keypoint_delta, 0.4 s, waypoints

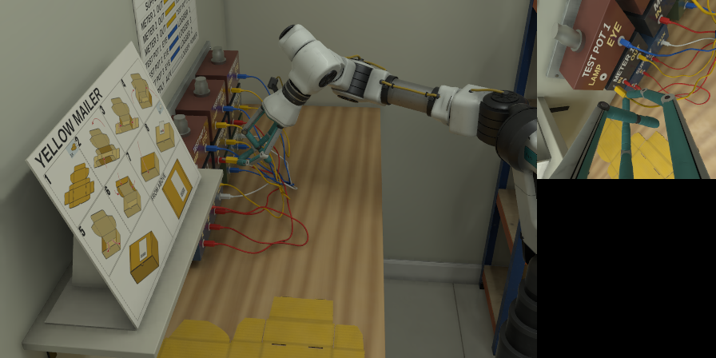R -90 752 1283, -60 80 9, 79 61 -11, 32, tips 0 53 154, 7 3 198, -7 3 198. Base. Camera 1038, -2 53 85, 100 3 0

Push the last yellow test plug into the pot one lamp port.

R463514500495495500501501499t500500500i484498495m516499495 B500500500
